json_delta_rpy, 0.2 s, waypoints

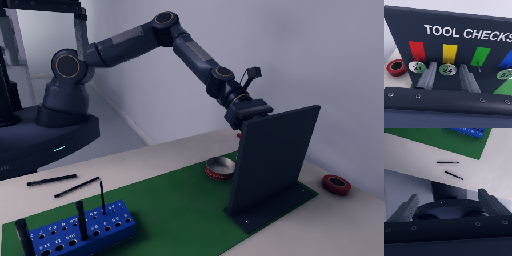R 377 -8 1133, 0 0 -100, 0 -100 0, 110. L 733 277 978, 87 -31 -37, -34 -94 0, 43. Camera 840 -217 1211, -51 75 -42, 81 59 7

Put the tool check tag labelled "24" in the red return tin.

{"right": {"position": {"x": 0.0, "y": 0.1, "z": 0.0}, "rotation": {"roll": 0.1, "pitch": -0.1, "yaw": 0.0}}, "left": {"position": {"x": 0.1, "y": 0.0, "z": -0.1}, "rotation": {"roll": 0.4, "pitch": 0.0, "yaw": 0.0}, "grip": 0.03}}
